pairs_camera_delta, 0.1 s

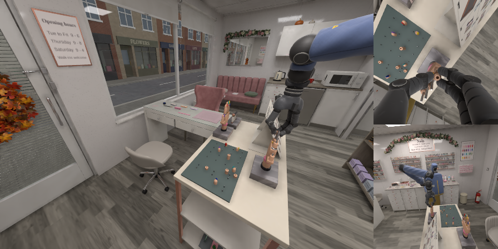R 446 31 611, 0 88 47, 100 3 -6, 6, tips 0 -15 177, 15 14 178, -15 13 179. Camera 1412, 0 -88 -47

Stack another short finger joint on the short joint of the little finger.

position x=+0 y=+2 z=+1 grip=-6 thumb thumb_x=+0 thumb_y=+4 thumb_z=-1 index index_x=+0 index_y=-2 index_z=-1 middle middle_x=+0 middle_y=-2 middle_z=-1
